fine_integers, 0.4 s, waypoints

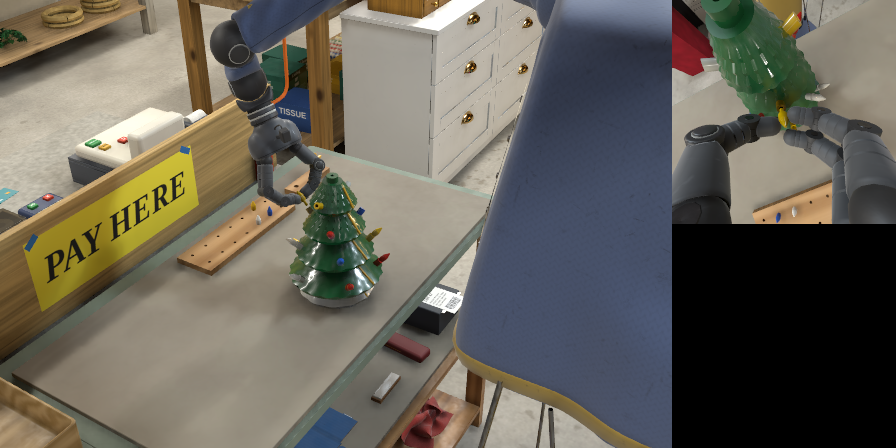R 706 -273 199, -49 8 -87, 47 86 -18, 4, tips 0 -15 158, 15 13 160, -15 10 159. Base. Camera -152 899 1070, 46 -70 -54, -85 -53 -3
70636,-27261,19883,-7053,-25338,779,416,0,-1488,15836,1517,1314,16025,-1517,1043,15931,0,0,0

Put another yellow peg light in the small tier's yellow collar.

70227,-27300,19077,-7051,-25338,784,272,0,-1384,15786,1517,1212,15914,-1517,1051,15924,0,-1,-2
